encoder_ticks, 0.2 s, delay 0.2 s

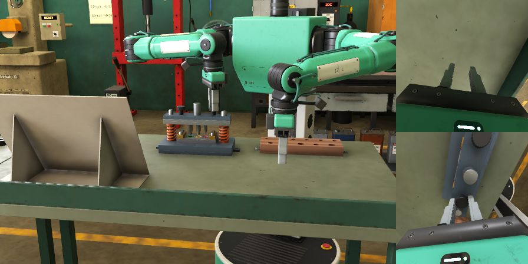R joints 89 25 -84 110 -89 95 127, 496 -36 154, -1 0 -100, -67 -74 0, 26. L joints 93 40 -99 76 94 -83 -32, 707 302 95, 1 0 -100, 92 39 0, 32. Torso joints 638. Base. Camera 1749 728 474, -80 -53 -27, -55 84 -2
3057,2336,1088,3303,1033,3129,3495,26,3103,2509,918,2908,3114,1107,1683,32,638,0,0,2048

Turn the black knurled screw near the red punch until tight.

3056,2337,1091,3303,1032,3129,3926,0,3102,2509,918,2908,3114,1108,1682,32,638,0,0,2048
